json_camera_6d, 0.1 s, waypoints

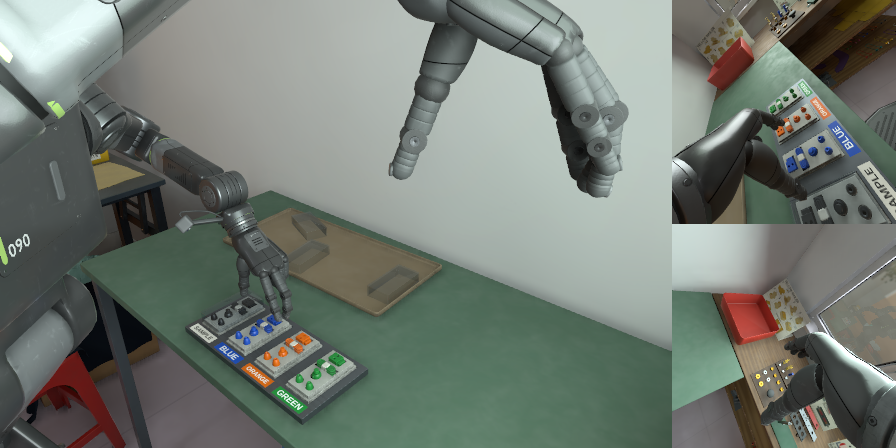R 103 -40 352, 3 90 44, 99 4 -14, 96, tips 15 -12 123, 21 106 124, 4 106 125, -13 107 122, -28 104 102. L -140 148 1007, 4 91 42, -71 -27 65, 96, tips 15 11 123, 23 -104 125, 6 -106 125, -10 -40 66, -21 -39 60. Base. Camera 661, -3 -89 -45
{"right": {"position": [0.103, -0.040, 0.352], "rotation": [0.141, -0.442, 0.886, 0.990, 0.039, -0.139], "gripper": 0.096, "thumb": [0.015, -0.012, 0.123], "index": [0.021, 0.106, 0.124], "middle": [0.004, 0.106, 0.125], "ring": [-0.013, 0.107, 0.122], "little": [-0.028, 0.104, 0.102]}, "left": {"position": [-0.140, 0.148, 1.007], "rotation": [-0.703, 0.326, -0.632, -0.710, -0.268, 0.652], "gripper": 0.096, "thumb": [0.015, 0.011, 0.123], "index": [0.023, -0.104, 0.125], "middle": [0.006, -0.106, 0.125], "ring": [-0.010, -0.040, 0.066], "little": [-0.021, -0.039, 0.060]}, "base": [0.000, 0.000, 0.000]}

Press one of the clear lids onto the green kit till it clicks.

{"right": {"position": [0.104, -0.040, 0.352], "rotation": [0.143, -0.448, 0.883, 0.989, 0.037, -0.142], "gripper": 0.096, "thumb": [0.015, -0.012, 0.123], "index": [0.021, 0.106, 0.124], "middle": [0.004, 0.106, 0.125], "ring": [-0.013, 0.107, 0.122], "little": [-0.028, 0.104, 0.102]}, "left": {"position": [-0.132, 0.148, 1.012], "rotation": [-0.707, 0.326, -0.628, -0.706, -0.267, 0.656], "gripper": 0.085, "thumb": [0.015, -0.001, 0.124], "index": [0.023, -0.096, 0.125], "middle": [0.006, -0.097, 0.125], "ring": [-0.010, -0.040, 0.066], "little": [-0.021, -0.039, 0.060]}, "base": [0.001, 0.000, -0.001]}
